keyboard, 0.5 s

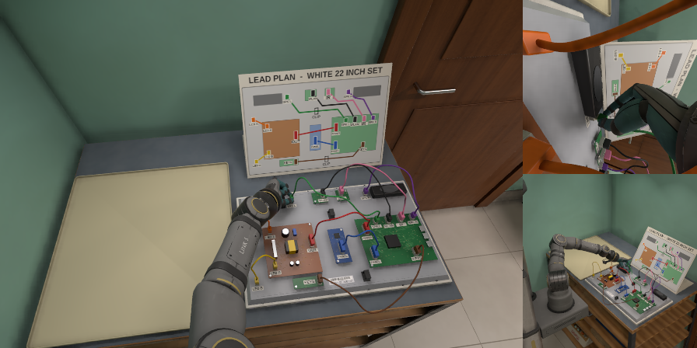R 76 704 436, 67 72 16, -18 -5 98, 1, tips 13 30 104, 13 49 106, 6 38 52. Base. Camera 1601, 0 81 59, 100 0 0

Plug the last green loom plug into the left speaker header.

> a1 f2 s1 i3 l1 x1
